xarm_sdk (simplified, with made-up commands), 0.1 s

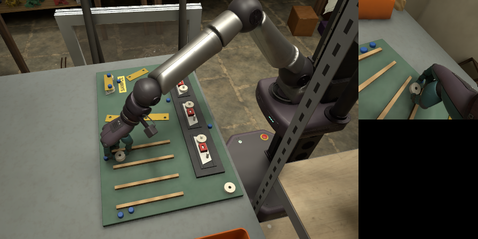R 725 167 40, 0 0 -100, 98 18 0, 14, tips 15 25 124, 15 66 126, 7 44 70, -10 40 62, -21 39 56. Base. Camera 655 669 737, -15 -65 -75, -97 23 1
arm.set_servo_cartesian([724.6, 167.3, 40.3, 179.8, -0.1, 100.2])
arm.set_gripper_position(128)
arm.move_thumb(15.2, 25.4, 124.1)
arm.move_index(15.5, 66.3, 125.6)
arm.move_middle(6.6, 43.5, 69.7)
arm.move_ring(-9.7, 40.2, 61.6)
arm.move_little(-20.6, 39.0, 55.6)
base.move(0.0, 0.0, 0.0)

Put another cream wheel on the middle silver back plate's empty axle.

arm.set_servo_cartesian([690.7, 154.8, 71.2, 179.8, -0.1, 100.4])
arm.set_gripper_position(0)
arm.move_thumb(16.1, 37.9, 121.3)
arm.move_index(16.7, 55.1, 122.7)
arm.move_middle(6.6, 43.5, 66.7)
arm.move_ring(-9.7, 40.2, 58.6)
arm.move_little(-20.6, 39.0, 53.6)
